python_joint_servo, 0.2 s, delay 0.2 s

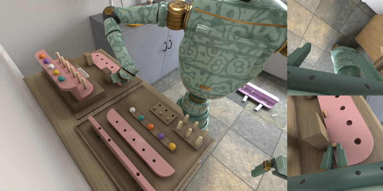R joints 84 77 -117 123 107 -132 -139, 242 -487 51, -34 -62 -71, -88 48 0, 8. L joints 76 49 -74 95 114 -112 80, 498 278 111, 0 0 -100, 0 -100 0, 110. Torso joints 368. Base. Camera 797 -83 638, -63 -25 -74, -42 91 5
right.servo_j([1.460, 1.336, -2.049, 2.140, 1.864, -2.298, -2.420])
right.gripper.move(0.008)
left.servo_j([1.322, 0.851, -1.300, 1.653, 1.982, -1.947, 1.403])
left.gripper.move(0.110)
torso.move(0.368)
base.move(0.000, 0.000, 0.000)

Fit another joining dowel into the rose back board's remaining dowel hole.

right.servo_j([1.442, 1.324, -2.048, 2.125, 1.841, -2.271, -2.431])
right.gripper.move(0.000)
left.servo_j([1.323, 0.850, -1.300, 1.653, 1.982, -1.947, 1.404])
